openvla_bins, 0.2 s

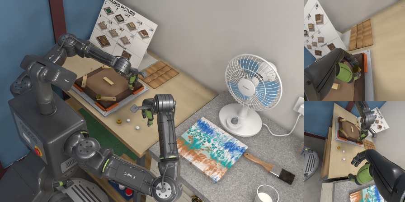R -17 77 1343, -8 71 70, -27 -69 67, 31, tips 15 24 124, 23 70 125, 6 70 125, -10 41 66, -21 39 59. L -102 -83 1686, -8 71 70, -32 65 -69, 20, tips 16 -27 124, 24 -61 126, 6 -62 126, -10 -40 66, -21 -39 59. Base. Camera 1191, 8 -71 -70

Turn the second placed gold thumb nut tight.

128 128 128 128 128 128 82 128 128 128 128 128 128 128 128 128 128 128 128 128 128 128 127 128 128 121 184 185 8 128 120 126 127 131 127 128 131 126 128 128 126 128 128 126 128 128 128
